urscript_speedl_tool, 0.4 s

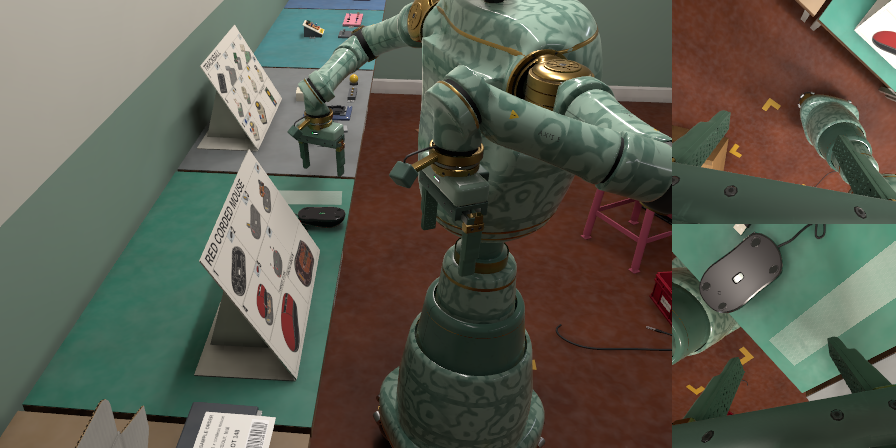R -38 786 1517, 6 100 4, -87 3 49, 90. L 152 526 781, 0 100 0, -31 0 95, 110. Base. Camera 903, 0 53 85, 100 1 0

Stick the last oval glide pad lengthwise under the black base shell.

speedl(in_tool([-0.048, 0.023, -0.023, 0.00, 0.00, 0.00]), a=5) # right
rq_move(46) # right
speedl(in_tool([0.000, 0.000, 0.000, 0.00, 0.00, 0.00]), a=5) # left
rq_move(0) # left
set_base([0.000, 0.000, 0.000])
